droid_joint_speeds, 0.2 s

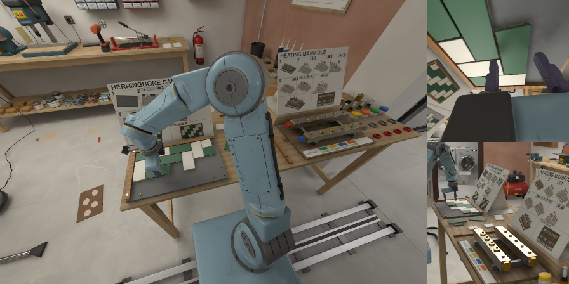R joints -9 25 44 111 -44 59 142, 401 299 51, 8 -1 -100, -100 -1 -8, 56. Torso joints 406. Base. Head -15 47. Camera 17 164 533, 66 -17 -73, -25 -97 0

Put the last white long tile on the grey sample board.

[0.61, -0.19, 0.24, 0.00, 0.17, 0.17, -1.28, 0.18, 0.000, 0.000, 0.000, 0.00, 0.00, 0.00]
